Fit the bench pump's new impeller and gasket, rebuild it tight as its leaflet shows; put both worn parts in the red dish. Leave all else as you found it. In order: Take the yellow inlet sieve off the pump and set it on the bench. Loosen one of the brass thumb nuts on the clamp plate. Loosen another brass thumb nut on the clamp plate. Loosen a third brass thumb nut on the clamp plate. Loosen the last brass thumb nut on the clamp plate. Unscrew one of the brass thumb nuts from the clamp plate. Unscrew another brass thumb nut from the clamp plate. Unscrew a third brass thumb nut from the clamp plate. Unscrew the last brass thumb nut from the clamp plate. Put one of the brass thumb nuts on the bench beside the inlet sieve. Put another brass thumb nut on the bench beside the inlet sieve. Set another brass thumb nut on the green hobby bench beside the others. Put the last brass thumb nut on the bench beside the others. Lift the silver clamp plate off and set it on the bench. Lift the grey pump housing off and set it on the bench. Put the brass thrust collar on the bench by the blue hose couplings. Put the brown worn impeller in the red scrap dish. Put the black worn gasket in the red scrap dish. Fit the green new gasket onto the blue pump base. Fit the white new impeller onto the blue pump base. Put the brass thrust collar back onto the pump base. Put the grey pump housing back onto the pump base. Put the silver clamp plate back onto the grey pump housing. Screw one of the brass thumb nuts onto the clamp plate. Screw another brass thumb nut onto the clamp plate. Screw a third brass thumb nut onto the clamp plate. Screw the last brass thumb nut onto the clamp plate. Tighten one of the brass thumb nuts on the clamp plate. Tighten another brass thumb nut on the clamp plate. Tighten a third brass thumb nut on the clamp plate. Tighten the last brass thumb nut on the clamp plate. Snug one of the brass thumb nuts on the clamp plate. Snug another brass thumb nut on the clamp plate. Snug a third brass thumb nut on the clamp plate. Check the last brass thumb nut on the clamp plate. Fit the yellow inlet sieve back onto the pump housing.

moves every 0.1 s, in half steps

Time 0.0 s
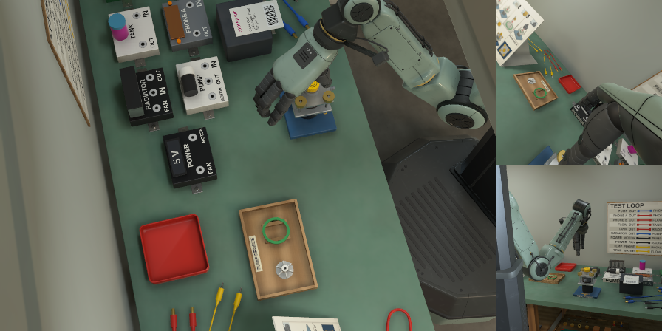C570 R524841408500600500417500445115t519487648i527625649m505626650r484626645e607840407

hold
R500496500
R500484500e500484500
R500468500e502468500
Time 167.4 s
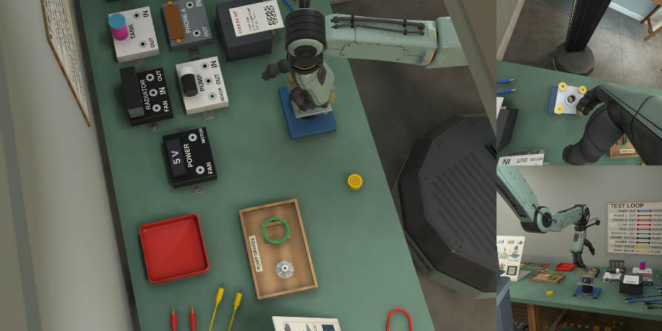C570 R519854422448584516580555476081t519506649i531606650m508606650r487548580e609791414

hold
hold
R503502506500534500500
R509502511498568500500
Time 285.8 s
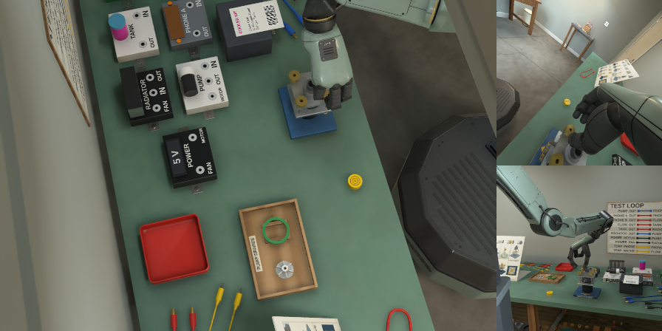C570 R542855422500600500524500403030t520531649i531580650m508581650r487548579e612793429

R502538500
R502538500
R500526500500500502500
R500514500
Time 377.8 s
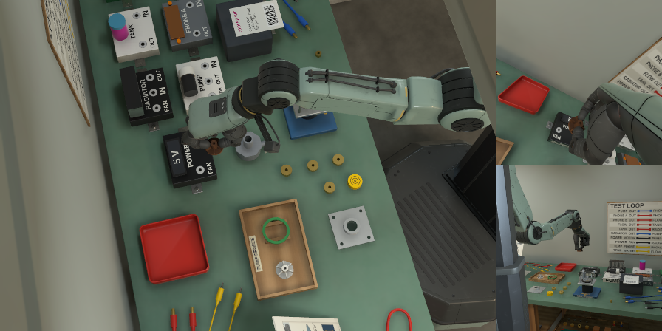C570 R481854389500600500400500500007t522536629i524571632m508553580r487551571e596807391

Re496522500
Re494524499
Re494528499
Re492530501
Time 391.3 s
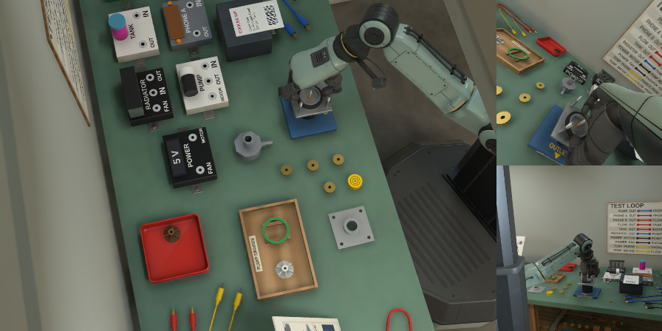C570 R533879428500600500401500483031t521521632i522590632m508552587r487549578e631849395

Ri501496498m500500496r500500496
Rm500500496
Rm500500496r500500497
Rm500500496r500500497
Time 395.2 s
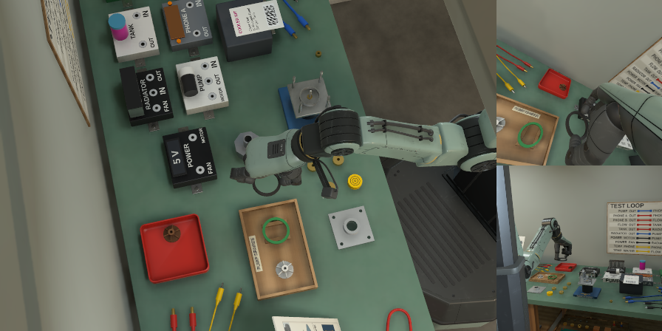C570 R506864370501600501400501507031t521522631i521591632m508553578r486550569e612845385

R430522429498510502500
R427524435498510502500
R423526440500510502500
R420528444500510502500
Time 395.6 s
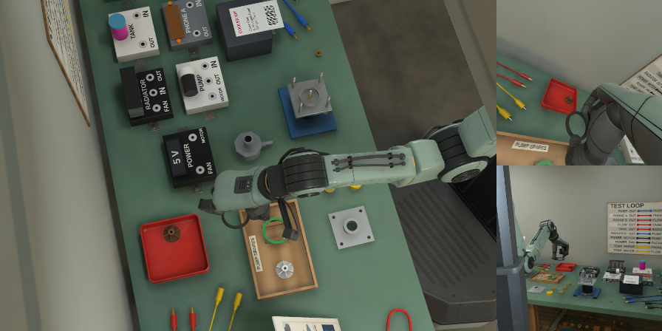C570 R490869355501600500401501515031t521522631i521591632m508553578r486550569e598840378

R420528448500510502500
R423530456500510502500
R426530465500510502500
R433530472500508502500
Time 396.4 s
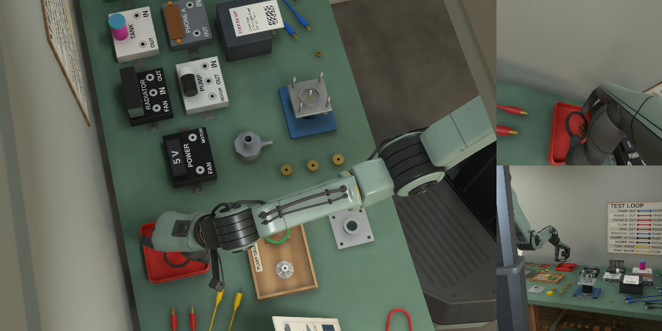C570 R461882340501600500404500527031t521522631i521591632m508553578r486550569e572821365

R486512500
hold
hold
hold
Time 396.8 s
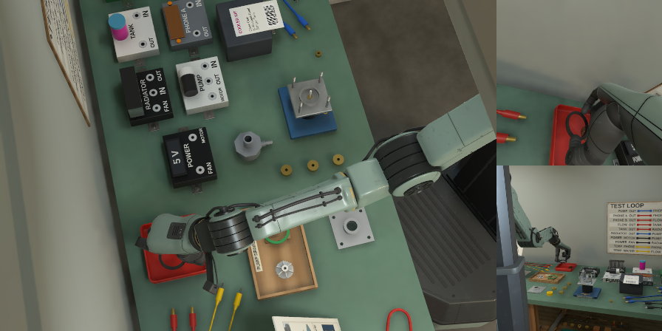C570 R459884339500600500404500527031t521522631i521591632m508553578r486550569e570819365

hold
hold
R500500502
R500500502
hold
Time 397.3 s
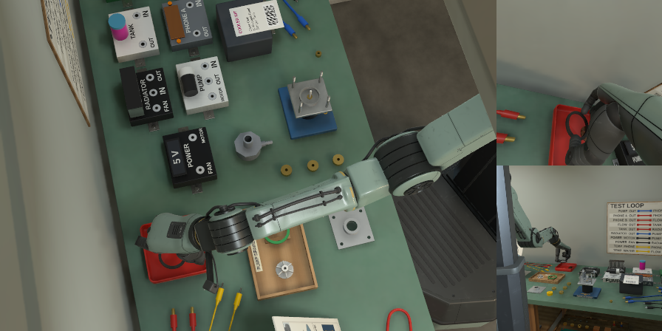C570 R459884340500600500404500527031t521522631i521591632m508553578r486550569e570819365

hold
hold
hold
R500500500
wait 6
R506516499
R510534499500502500500
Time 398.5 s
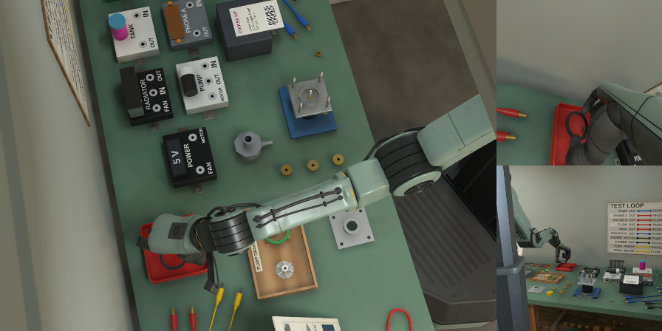C570 R460887340500600500404500528031t521522631i521591632m508553578r486550569e570819365

R508544501
R502542500
R500534500
R500522500
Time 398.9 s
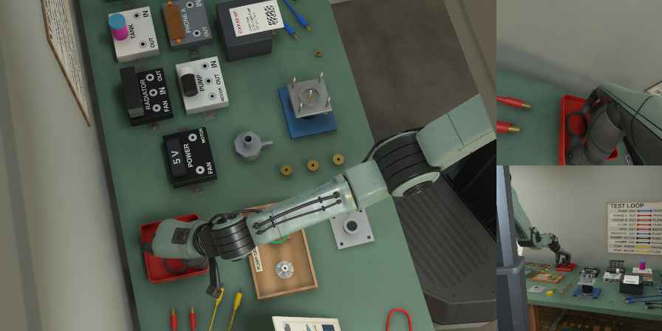C570 R460895340500600500404500528031t521522631i521591632m508553578r486550569e570818364

R500510500
hold
hold
hold
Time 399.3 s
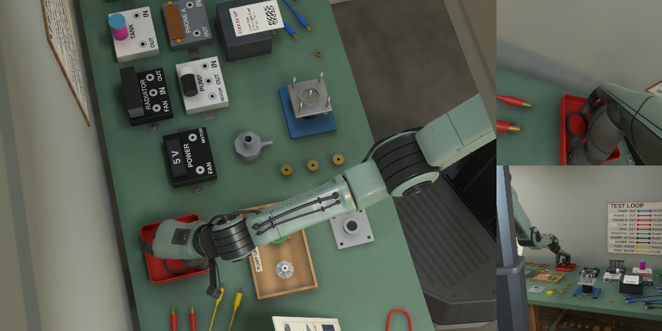C570 R460896340500600500404500528031t521522631i521591632m508553578r486550569e569818364

R500498500t500502499i500498499
Rt499500500i500499500
R500496500t500499501i500501501
R500492500t499499502i499501502
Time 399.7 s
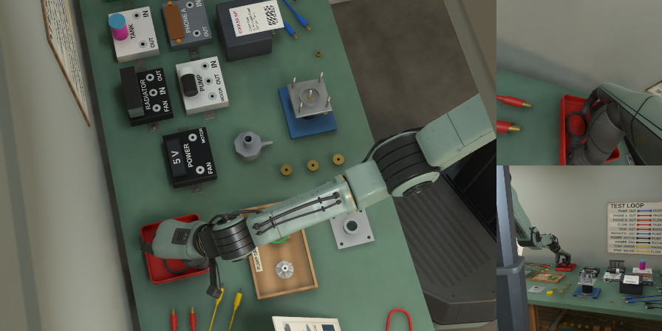C570 R461895340500600500404500528031t521522631i521591632m508553578r486550569e569818364

R500488500t499498503i499502503m500500501r500500501
R500486500i499502503m500499506r500499505
R500486500m500499508r500499506
R500484500t500499501i500500501m500499508r500499506
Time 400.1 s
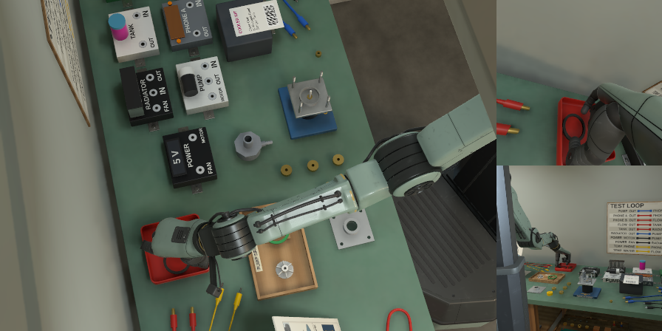C570 R461892340500600500404500528034t520520634i521594636m508552584r486549575e570819365

R500468500m500500506r500499505
R500456500r501499504
R502468500m500501502
hold
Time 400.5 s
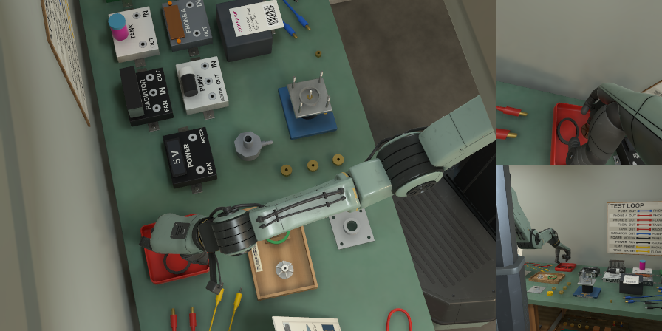C570 R461885340500600500404500528034t520519635i521593636m508552589r487548579e572820365

Rm500500501r500500501
hold
R500496500
R512482503
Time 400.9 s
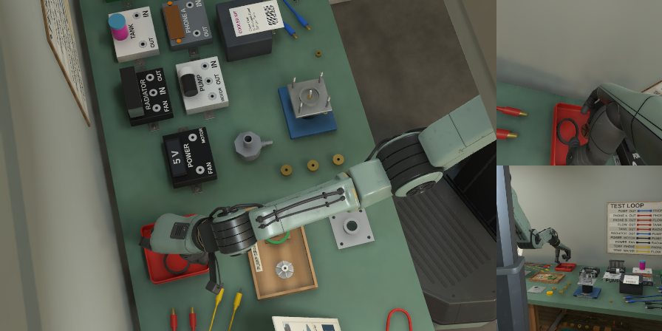C570 R461884340500600500404500528034t520519635i521593636m508552590r487548580e572820365

R525468507
R543466509
R559468513
R572472519
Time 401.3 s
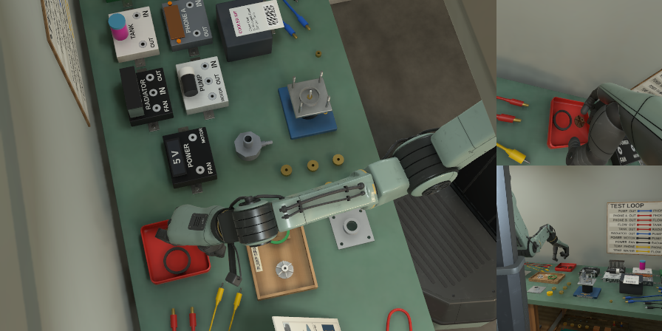C570 R472877343499600500404499528034t520519635i521593636m508552590r487548580e581828368

R582478522
R590488523
R594494521
R596502522
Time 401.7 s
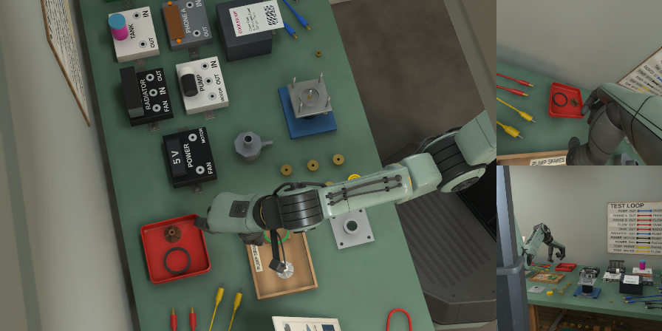C570 R492874348499600500404499528034t520519635i521593636m508552590r487548580e597839373

R598510524
R590520523
R578530521
R559536515
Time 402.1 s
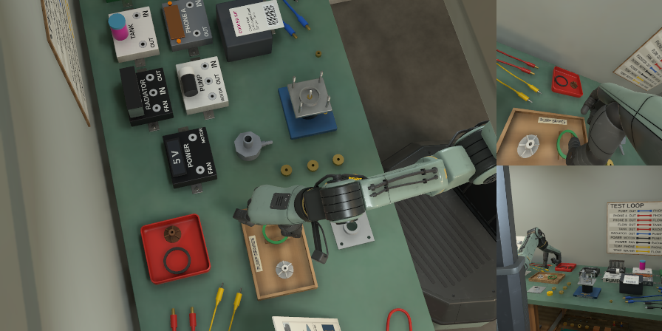C570 R510879353499600500404499528034t520519635i521593636m508552590r487548580e615846380

R535534508
R516522504
R506510501
hold
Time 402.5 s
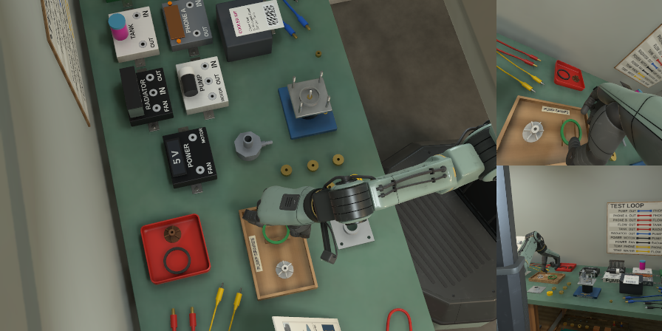C570 R514883353500600500404500528034t520519635i521593636m508552590r487548580e621847382

hold
hold
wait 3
R499516508
R498530514
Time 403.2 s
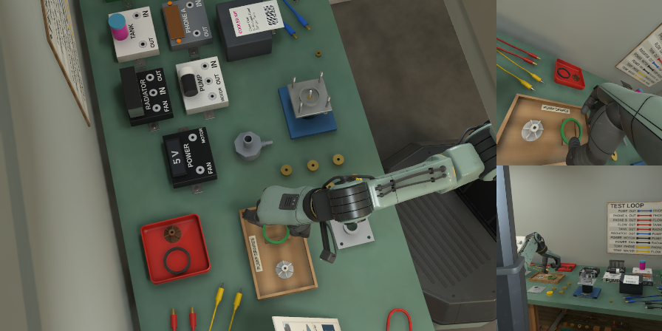C570 R514885354500600500404500528034t520519635i521593636m508552590r487548580e621847382

R499538510
R500538504
R500530500
R500520500
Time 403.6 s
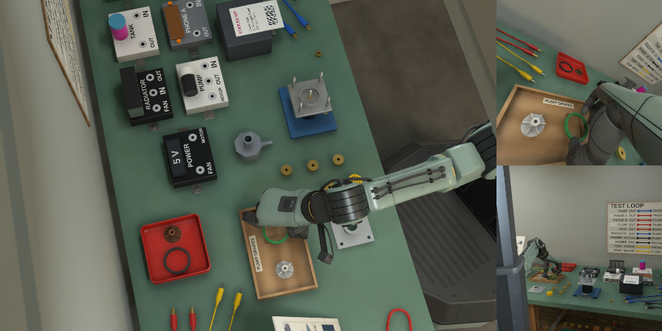C570 R513892355500600500404500528034t520519635i521593636m508552590r487548580e622848383

R500510500
hold
hold
Rt502504494i501497494
Rt502505494i501495494
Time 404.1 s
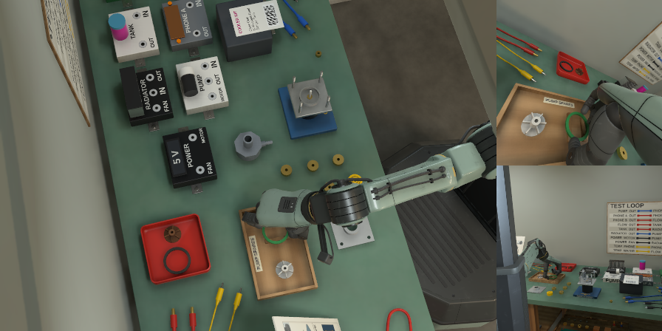C570 R513893355500600500404500528033t521520634i521592635m508552590r487548580e623848383

hold
Rt499501501i500498501r500500499
Rt499502502i501495501m500500497r500500497
Rm500500496r500500496
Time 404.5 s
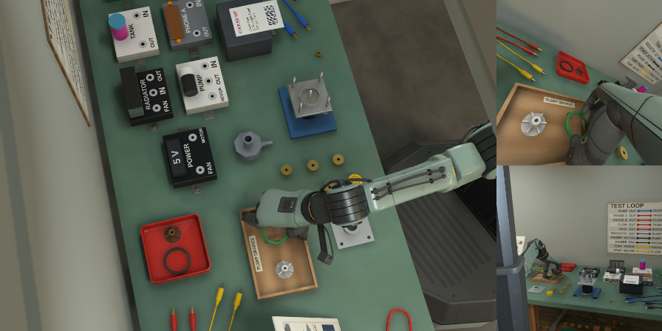C570 R513893355500600500404500528030t521522631i522590632m508552589r487548579e623848383

Rt500504500i500496499
Rt500504499m500500496r500500496
Rm500500496
Rm500500496r500500497
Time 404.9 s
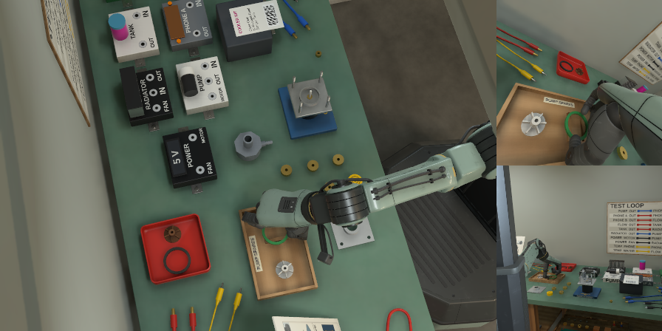C570 R513893355500600500404500528030t521522632i521590632m508552583r487548574e623848383

Rm500500496r500501497
R500500500
R500496500m500501497r500501498
R500494500r500501498
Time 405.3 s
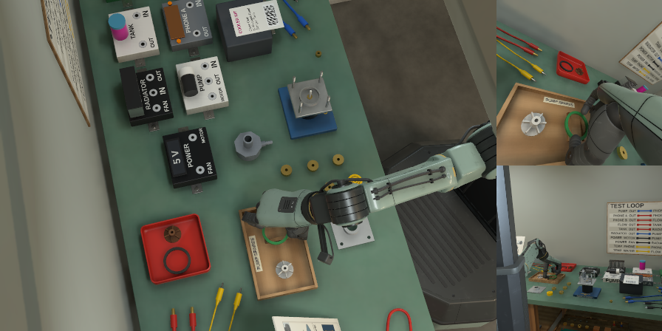C570 R513893355500600500404500528030t521522632i521590632m508553579r487549571e623848383

R500490500
R500488500
R500484500
R500480500
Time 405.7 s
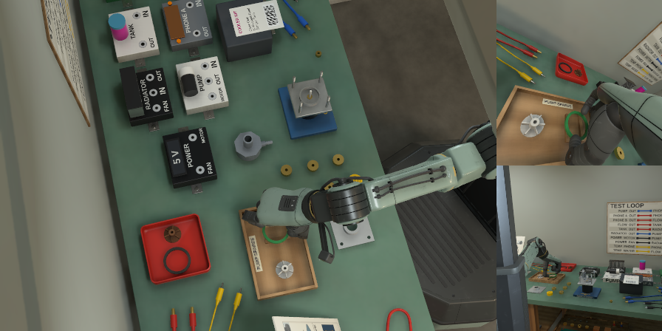C570 R513890355500600500404500528031t521522632i521590632m508553578r487550569e622848383

R500476500
R500476500
R500482500
hold
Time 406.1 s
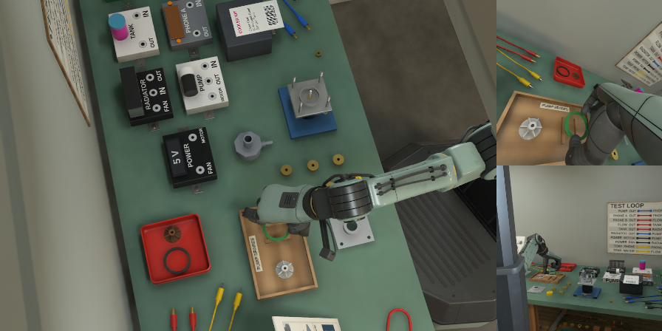C570 R514886355500600500404500528031t521522632i521590632m508553578r487550569e622848383

hold
R500500500
hold
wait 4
R500496500
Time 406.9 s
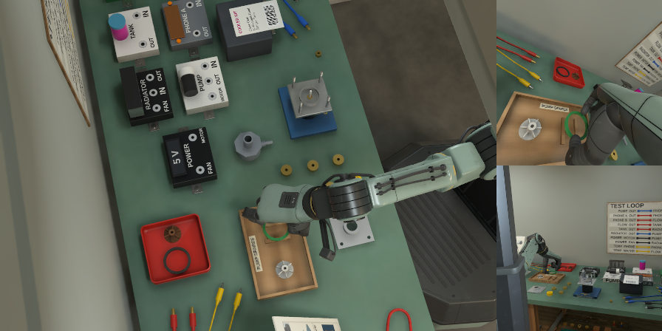C570 R514885355500600500404500528031t521522632i521590632m508553578r487550569e621847383

R500486500e500488500
R500474500e500472500
R500462500e500462500
R500452500e498460500
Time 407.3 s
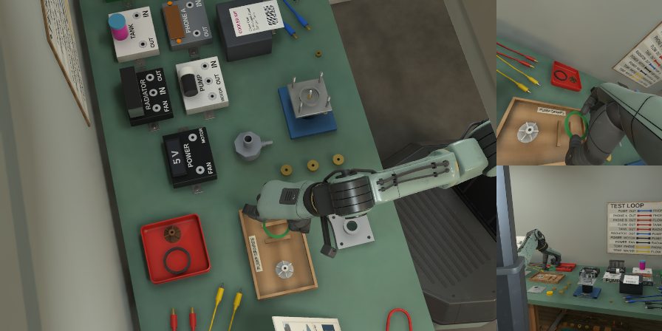C570 R513878355500600500404500528031t521522632i521590632m508553578r487550569e621842383

R500450500e498460500
R500456500e500460500
R500462500e500460500
R500462500e500460500
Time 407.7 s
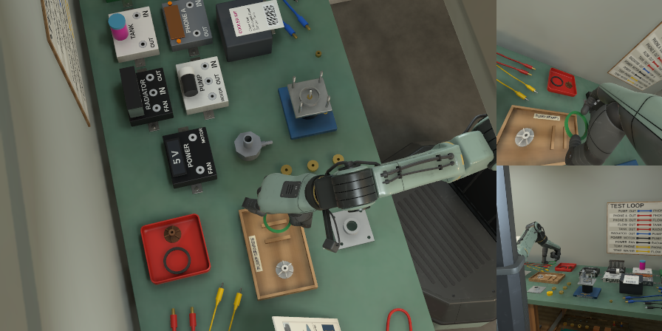C570 R513868355500600500404500528031t521522632i521590632m508553578r487550569e621833383

R500462500e500460500
R500462500e500460500
R500460500e500460500
R500460500e500460500
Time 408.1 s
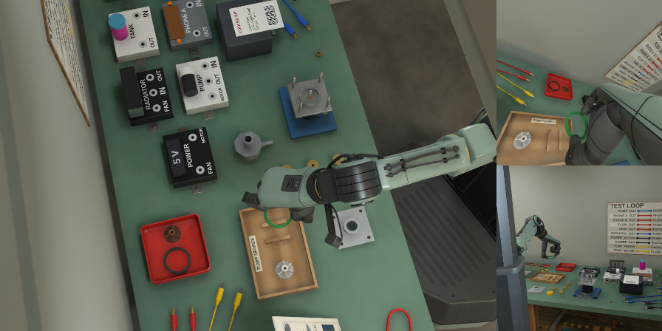C570 R513859355500600500404500528031t521522632i521590632m508553578r487550569e621824383

R500460500e502460500
R500460500e502460500
R500468500e502460500
R500480500e504466502
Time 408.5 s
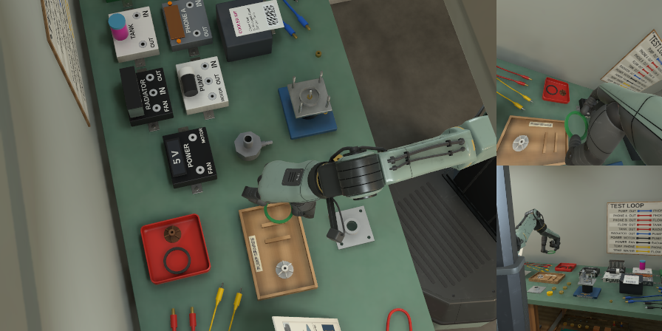C570 R513852355500600500404500528031t521522632i521590632m508553578r487550569e621815383

R502492500
hold
hold
hold
hold
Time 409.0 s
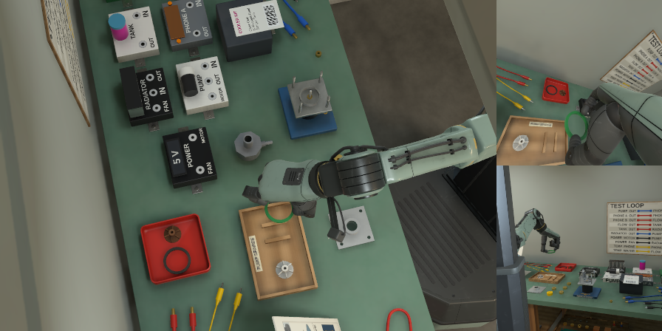C570 R514851355500600500404500528031t521522632i521590632m508553578r487550569e622813383

R504484515500496500500
R508472535500492500500
R515474560500488500500
R521480579500486500500
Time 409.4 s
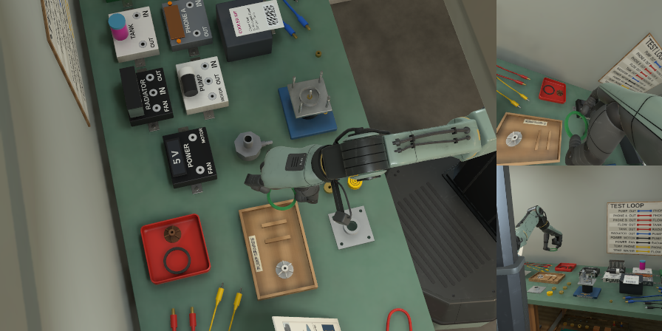C570 R515847363500600500403500522031t521522632i521590632m508553578r487550569e625814385

R525488592500486500500
R525496596500484500500
R525502596500484500500
R525506596500484500500
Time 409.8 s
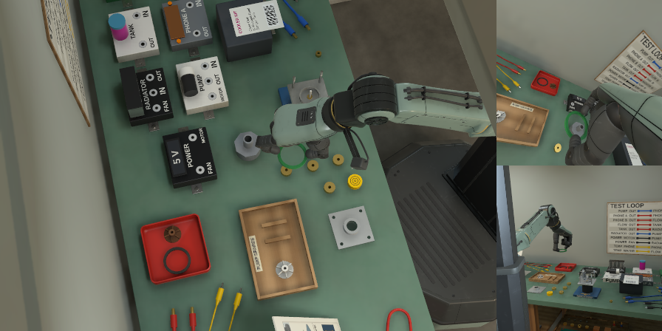C570 R521846384500600499401500510031t521522632i521590632m508553578r487550569e633815390

R525512596502484500500
R525516596502486500500
R525520596500486498500
R523524595500484498500
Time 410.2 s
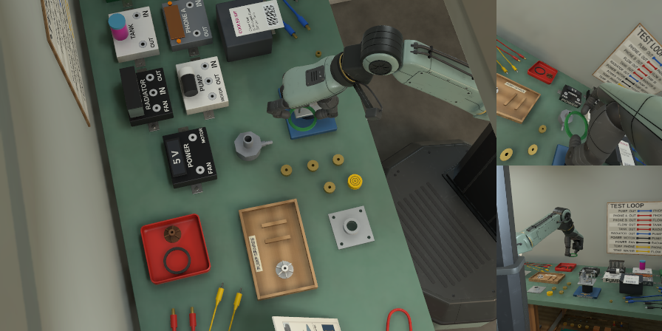C570 R526849405500600499400500498031t521522632i521590632m508553578r487550569e637815390

R523530591502484500500
R522536587502484500500
R519544575502486500500
R515548558502488500500t501504499i500497499r499501500
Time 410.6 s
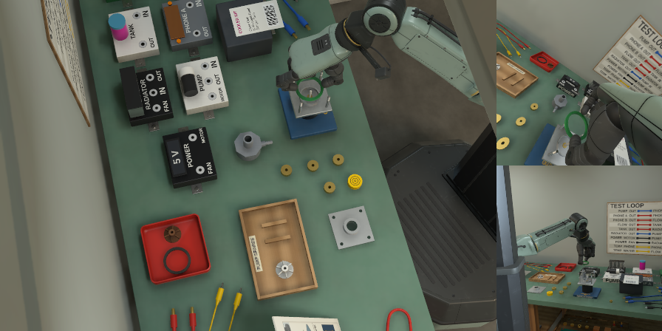C570 R531857424499600499401499486031t521522632i521590632m508553578r487550569e634815392

R508548533
R503546510502498498500
R502546500
R500544498
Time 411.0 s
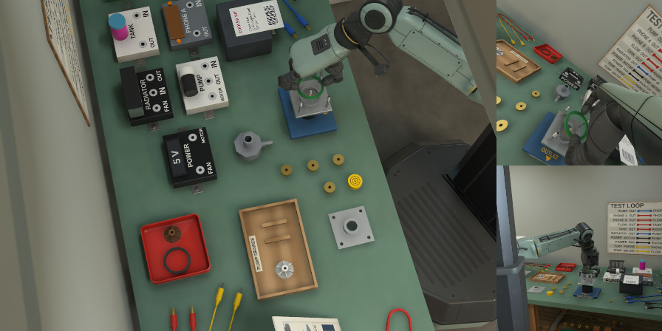C570 R532868429500600500402500482030t522522631i521590632m508553578r486551569e633815393

R500540498
R500532500
R500518500
hold
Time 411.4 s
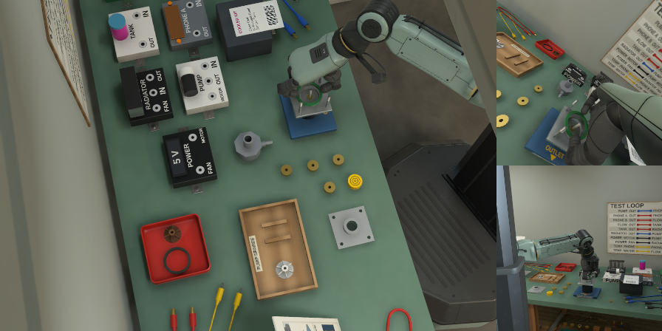C570 R532875429500600500402500482030t522522631i521590632m508553578r486551569e634815393

hold
hold
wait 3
R504502502
R505504505
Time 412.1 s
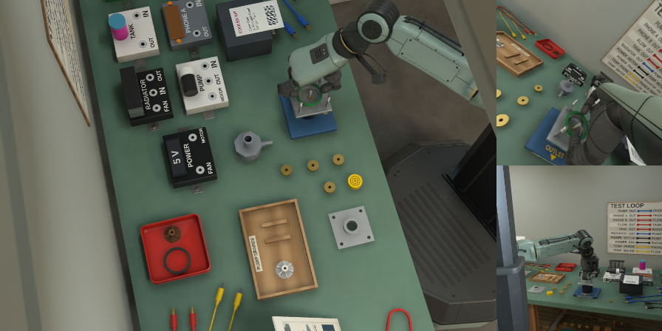C570 R532875429500600500402500482030t522522631i521590632m508553578r486551569e634815393

R503504504
R500504504
R500506504
R500508502
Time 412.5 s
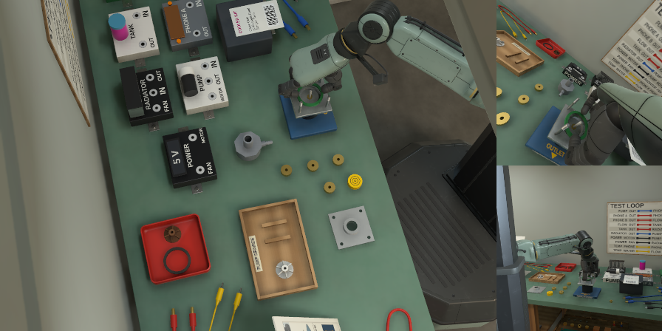C570 R533876429500600501402500482030t522522631i521590632m508553578r486551569e634815393

R500508502
R500508504
R500506504
R498506504
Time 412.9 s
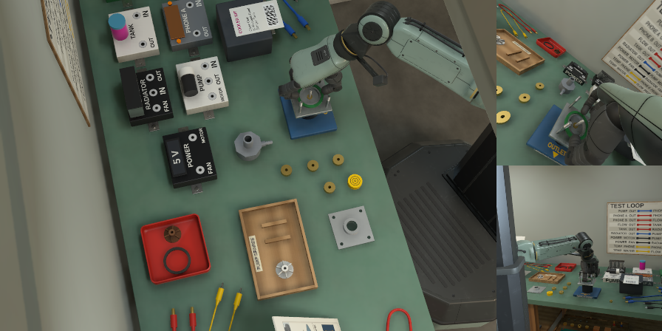C570 R533877429500600501402500482030t522522631i521590632m508553578r486551569e634815393

hold
hold
hold
R498502502
